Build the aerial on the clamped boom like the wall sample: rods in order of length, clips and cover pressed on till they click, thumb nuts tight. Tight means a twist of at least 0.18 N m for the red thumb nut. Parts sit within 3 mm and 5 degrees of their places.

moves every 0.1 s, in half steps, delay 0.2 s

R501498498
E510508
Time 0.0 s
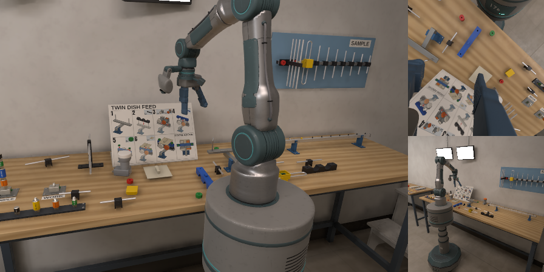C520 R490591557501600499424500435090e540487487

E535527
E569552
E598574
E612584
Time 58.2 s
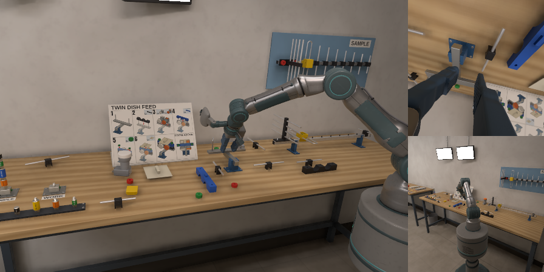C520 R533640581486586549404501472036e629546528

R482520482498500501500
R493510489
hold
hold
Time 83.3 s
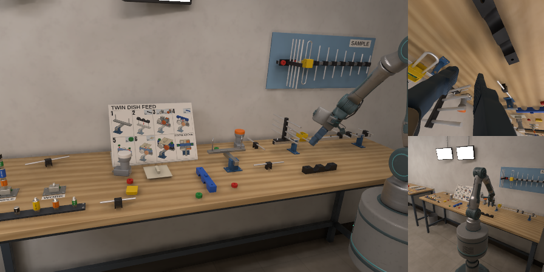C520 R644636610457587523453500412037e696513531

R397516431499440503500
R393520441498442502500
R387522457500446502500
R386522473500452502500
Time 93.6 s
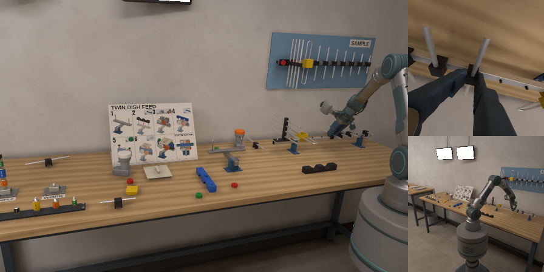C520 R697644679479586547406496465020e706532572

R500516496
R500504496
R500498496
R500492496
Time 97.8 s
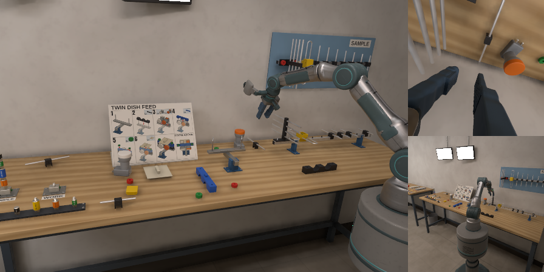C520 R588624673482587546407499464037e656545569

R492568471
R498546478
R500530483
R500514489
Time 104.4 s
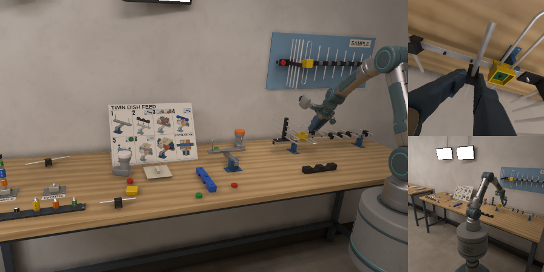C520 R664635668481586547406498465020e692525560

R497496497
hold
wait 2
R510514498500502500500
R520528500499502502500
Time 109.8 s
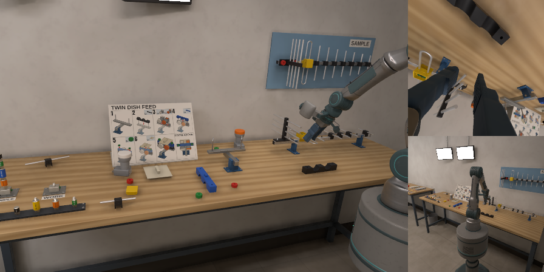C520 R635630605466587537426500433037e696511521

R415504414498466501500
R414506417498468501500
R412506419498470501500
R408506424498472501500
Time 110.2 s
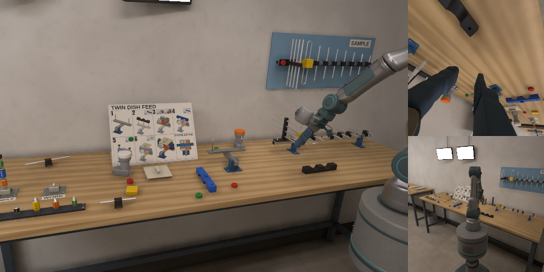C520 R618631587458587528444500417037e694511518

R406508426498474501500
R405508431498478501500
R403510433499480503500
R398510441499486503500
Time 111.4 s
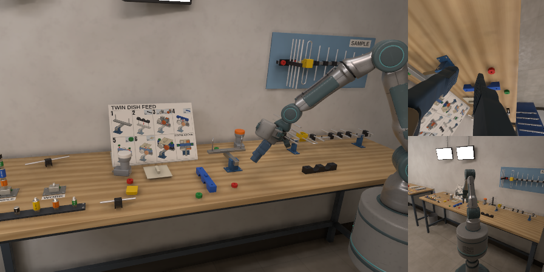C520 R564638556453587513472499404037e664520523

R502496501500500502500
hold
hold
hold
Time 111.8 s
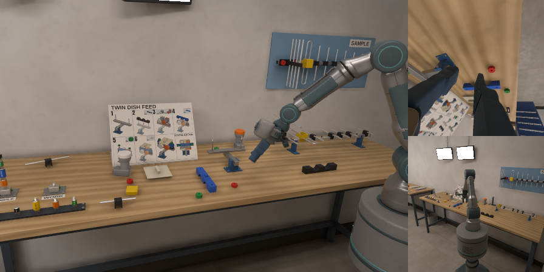C520 R564638556452587513472499404037e663520523

hold
R504498501
R506498500
hold
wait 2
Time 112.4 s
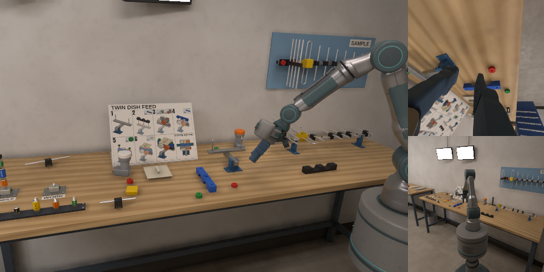C520 R564638556452587513472499404037e663520523

B502503500
B508511500
R500498500 B516523500
B523535500
B529544501
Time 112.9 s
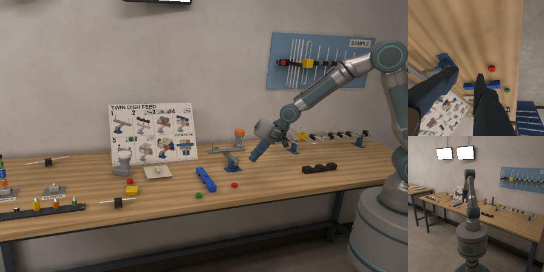C520 R562637556452586513472499404037e661520523

B532548501
B533549501
B531546500
B527540500
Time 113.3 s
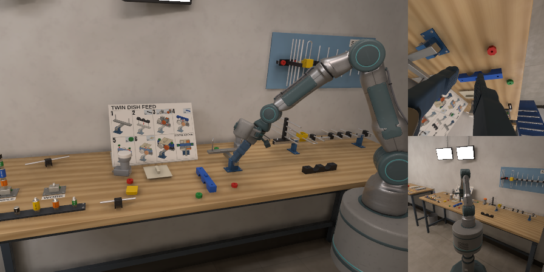C520 R540638553452587513472499404037e640520520

B521531500
B513520500
hold
hold
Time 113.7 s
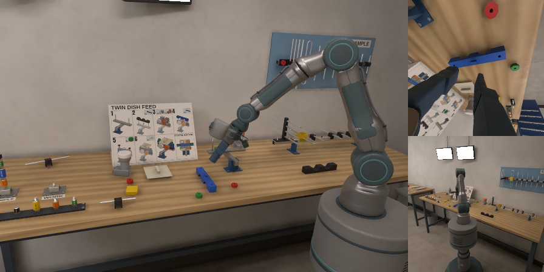C520 R519638549452587513472499404037e619520517

hold
hold
hold
hold
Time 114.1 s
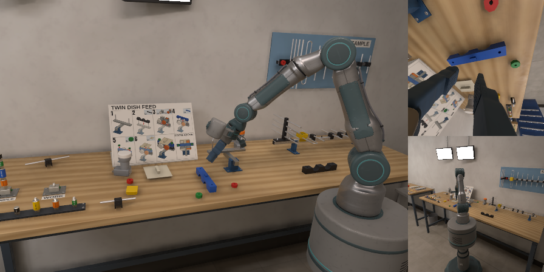C520 R518637549452587513472499404037e617520516

hold
R500496498
R484498487500498500500
R466498473500496500500
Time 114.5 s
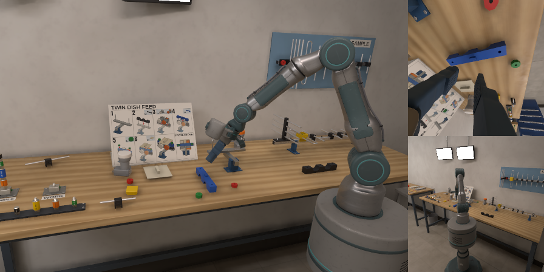C520 R517638549452587513472499404037e617520516

R447496460500492500500
R432496448500488500500
R419498440500484502500
R414498436500480502500
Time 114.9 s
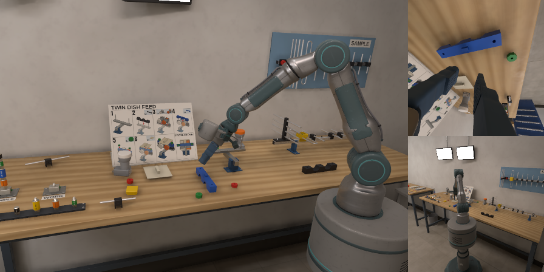C520 R508638543452587511477499403037e612522515

R413498434500478502500
R412498436500476502500
R413500435500476502500
R414500433498474502500
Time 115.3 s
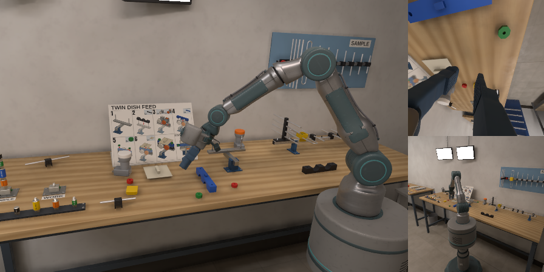C520 R488638529451587504491500400037e600528513

R412500434498474502500
R412500435500474502500
R413504434500476502500
R413506435500476502500
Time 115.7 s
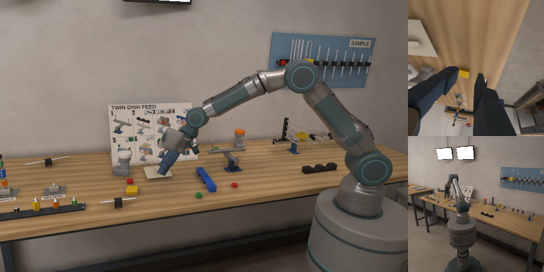C520 R468639515451587495510500400037e587539510

R413508437500478502500
R415512437500482502500
R427514446500486502500
R444516457499488504500
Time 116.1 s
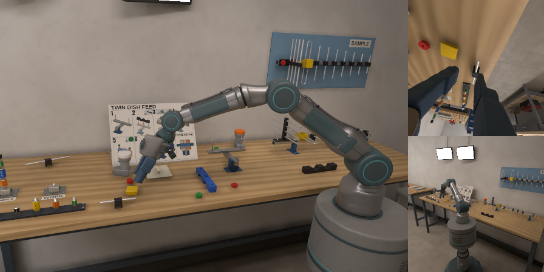C520 R449642501453587487527500404037e573555506

R461514471
R477512482499496502500
R491506490499498502500
hold
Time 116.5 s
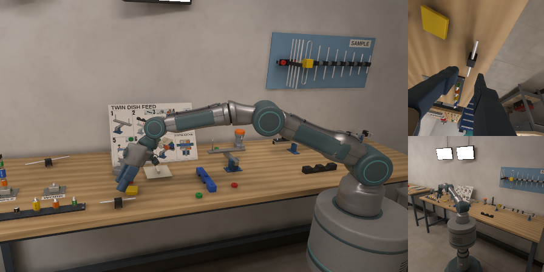C520 R437646493453587484533500406037e562574502

hold
hold
hold
R499518508
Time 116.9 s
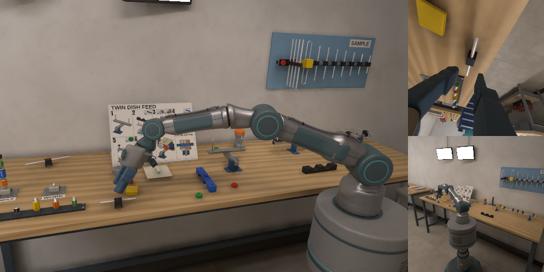C520 R436647492453587483534500406037e561578502

R495536513498502499500
R497542509
R501536503499502502500
R506530500
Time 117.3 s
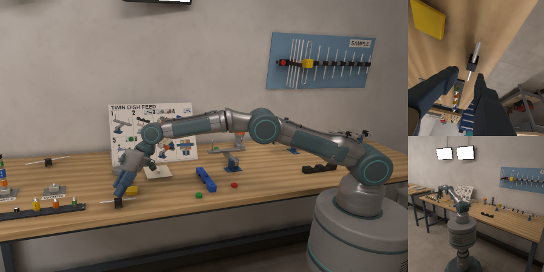C520 R435652494453587483533499406037e560581503

R506524502
R503516503
R502508505
R503500503
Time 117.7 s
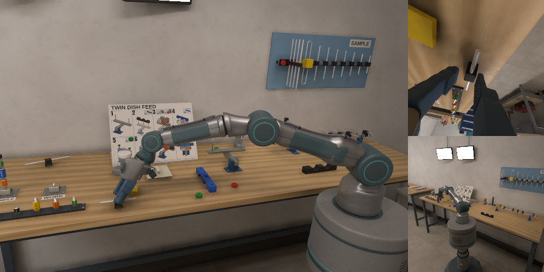C520 R435659494453586483532500405037e559583503

hold
hold
R504496499500500500479
hold
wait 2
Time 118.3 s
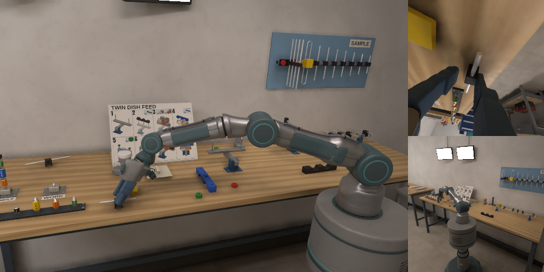C520 R434660494453586483532500405037e559585503

hold
hold
R504496499500500500494
hold
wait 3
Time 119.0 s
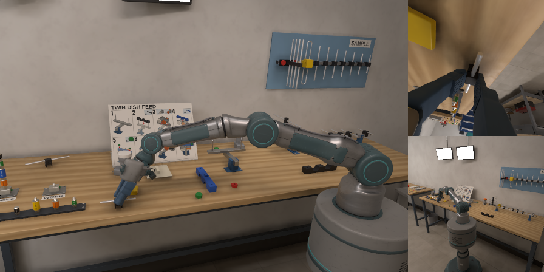C520 R434660494453587483532500405021e559585503

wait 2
R506474500500500500490
R509452503
R529438519
R555440537
R572436549
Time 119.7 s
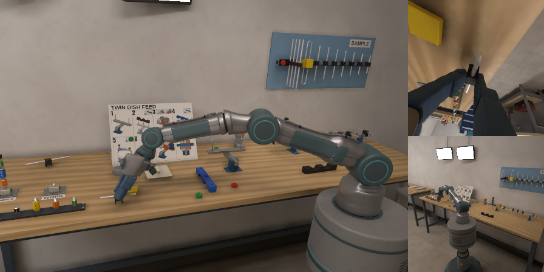C520 R435654495453587483532500405020e560582503

R579438552
R582444555
R584448557
R586452558
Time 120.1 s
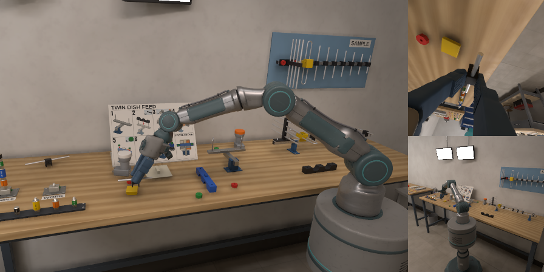C520 R451641506452586483532500405020e571558508

R587454559
R589458559501502498500
R589460559501504498500
R589462561501506498500
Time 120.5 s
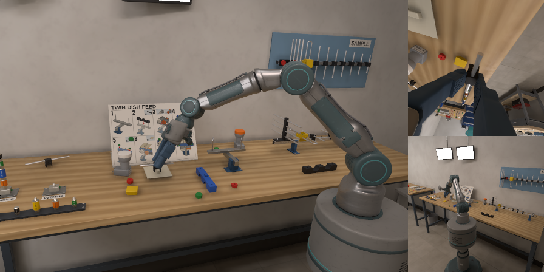C520 R469631518452586483532500405020e585541513

R590464560501508498500
R592466561501510498500
R592468561501512498500
R590472563501512498500
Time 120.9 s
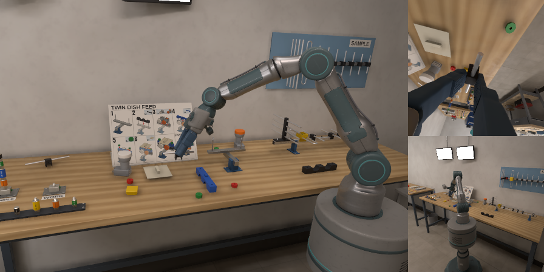C520 R488624531451586486527500404020e601528517

R591474562500512498500
R592474564500512498500
R593474564500514498500
R592476564500514498500
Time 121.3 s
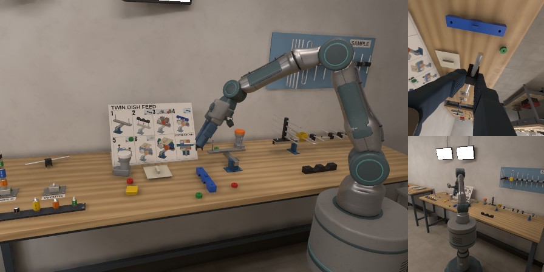C520 R508618544450586490518499402020e617520518

R593478564500514498500
R594480563500516498500
R593480563500516498500
R593482564500516498500
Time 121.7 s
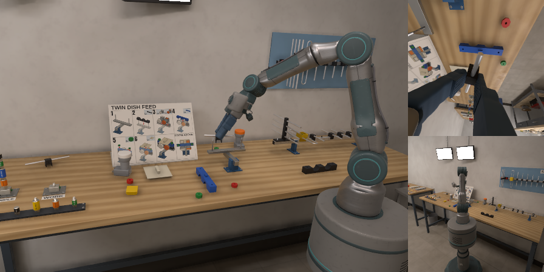C520 R528614558449586495508499400020e631515517

R594484566500518498500
R594484565500518498500
R594486564502518498500
R593486564502520498500
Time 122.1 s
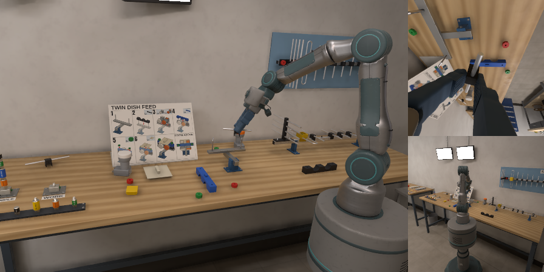C520 R548610571449586501495498400020e643512514

R594488564500520498500
R595488564500518498500
R595490566502518498500
R595490566502520498500
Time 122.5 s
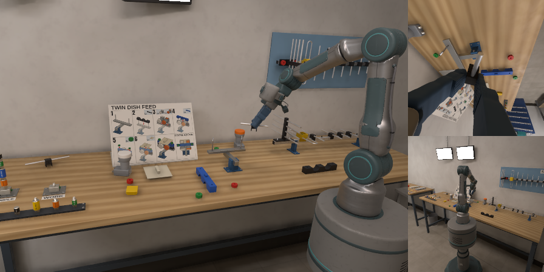C520 R569608585450586508482498402020e651511511

R596492564500522498500
R596494565500520498500
R596494565501520498500
R597496565501520498500
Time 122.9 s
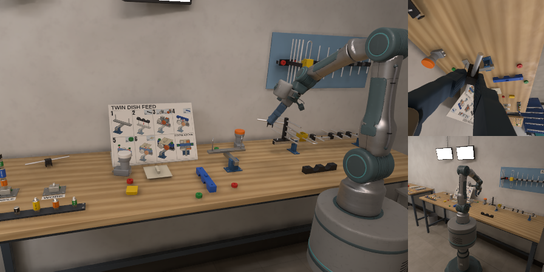C520 R589607598451586515468498405020e654511509

R596496564501520497500
R596498565499520498500
R596498565499520498500
R597500565501522497500
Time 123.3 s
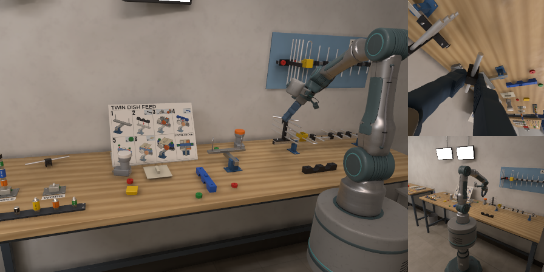C520 R610606612454586522455498411020e655511512

R598502563502522499500
R597504563502520499500
R598502565501520497500
R597504563501520497500
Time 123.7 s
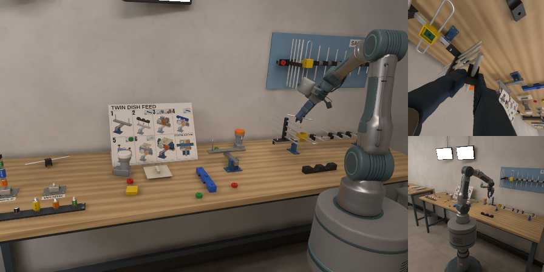C520 R631607625457586528442497419020e657512519

R596506562502520499500
R597508561502518499500
R598510562500518497500
R597510562502518499500
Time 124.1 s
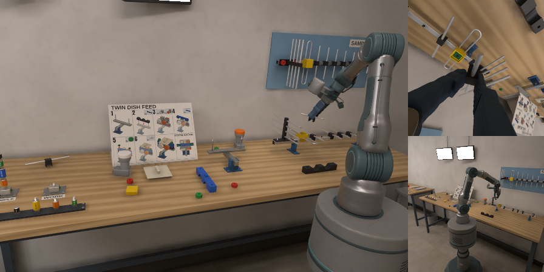C520 R652608639462586534431498428020e661514530

R596512561501518499500
R596514560501518499500
R597516561500518500500
R596516561500518500500
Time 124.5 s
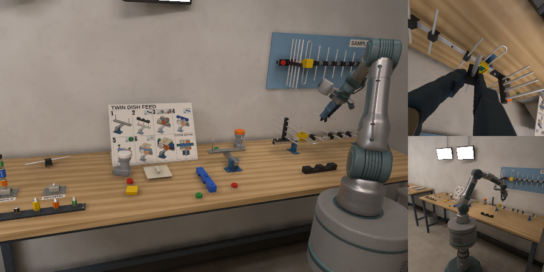C520 R672612652467586538422498437020e668519541

R594520559501516498500
R593522557501516498500
R593522556501516498500
R594526558503514500500
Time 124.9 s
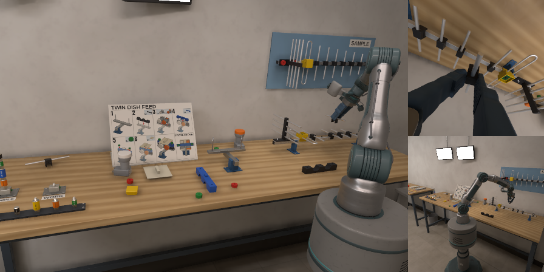C520 R693616665471587541415497447020e677527554

R592528557503512499500
R592532557501512498500
R591534554501512498500
R590538553503512499500
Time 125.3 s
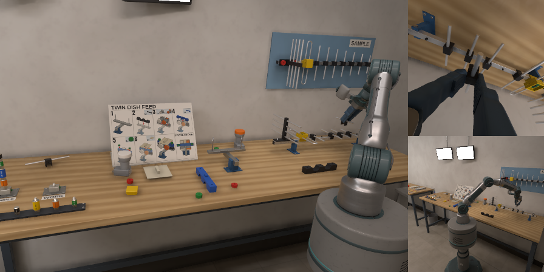C520 R713622678475587543411497455020e687538566

R586540551503512499500
R574538544503508499500
R558532536503506499500
R542524523
